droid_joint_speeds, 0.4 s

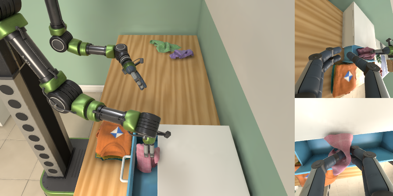R joints 21 20 73 33 -104 74, 560 -356 946, 0 -10 -99, 0 -99 10, 0, tips 0 -4 141, 12 8 145, -12 8 145. L joints -8 -10 99 85 -59 63, 513 4 1013, 57 -53 -63, -6 -79 61, 13, tips 0 16 145, 12 -15 147, -12 -15 147. Torso joints 788. Base. Camera 580 -910 1765, -3 74 -67, 100 3 -1

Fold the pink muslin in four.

[-0.06, -0.08, 0.12, 0.01, 0.00, 0.07, 1.00, 0.000, 0.000, 0.000, 0.000, 0.000, 0.000, 0.000, 0.000, 0.000, 0.11, -0.05, 0.04, 0.01, -0.11, -0.02, 0.89, 0.000, 0.000, 0.000, 0.000, 0.000, 0.000, 0.000, 0.000, 0.000, 0.000, 0.013, -0.036, 0.000]
